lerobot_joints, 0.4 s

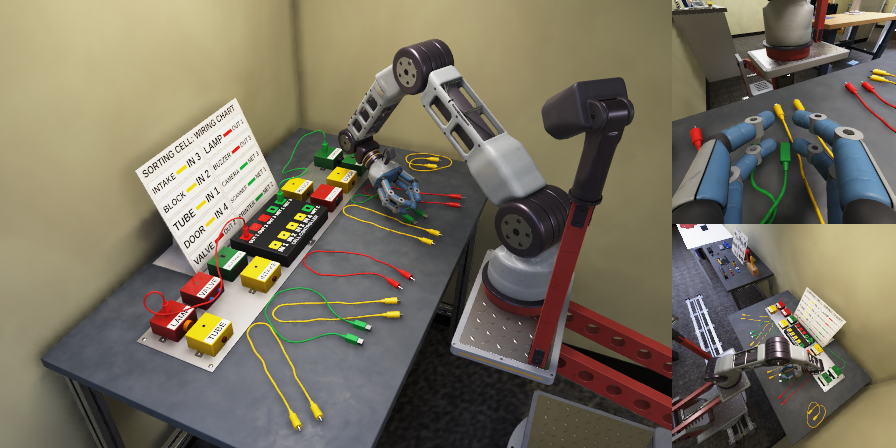R joints 29 53 92 -2 100 -91, 636 -189 58, -81 41 -42, 45 89 0, 19, tips 18 -17 147, 18 17 146, -18 17 147, -18 -17 147. Torso joints 345. Base. Camera 270 1028 930, 35 -72 -60, -91 -42 -2
{"j1.pos": 28.6, "j2.pos": 52.8, "j3.pos": 92.4, "j4.pos": -1.6, "j5.pos": 100.0, "j6.pos": -90.8, "grip.pos": 15, "thumb_x.pos": 18.4, "thumb_y.pos": -17.4, "thumb_z.pos": 146.6, "index_x.pos": 18.4, "index_y.pos": 17.2, "index_z.pos": 146.4, "middle_x.pos": -18.4, "middle_y.pos": 17.1, "middle_z.pos": 146.7, "ring_x.pos": -18.4, "ring_y.pos": -17.4, "ring_z.pos": 146.6, "t1.pos": 345.1, "forward.pos": 0.0, "left.pos": 0.0, "turn_left.pos": 0.0}

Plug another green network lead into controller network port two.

{"j1.pos": 28.5, "j2.pos": 53.6, "j3.pos": 91.8, "j4.pos": -1.6, "j5.pos": 99.6, "j6.pos": -90.8, "grip.pos": 15, "thumb_x.pos": 18.4, "thumb_y.pos": -17.1, "thumb_z.pos": 146.8, "index_x.pos": 18.4, "index_y.pos": 17.6, "index_z.pos": 146.4, "middle_x.pos": -18.4, "middle_y.pos": 17.4, "middle_z.pos": 146.8, "ring_x.pos": -18.4, "ring_y.pos": -17.4, "ring_z.pos": 146.6, "t1.pos": 345.1, "forward.pos": 0.0, "left.pos": 0.1, "turn_left.pos": 0.0}
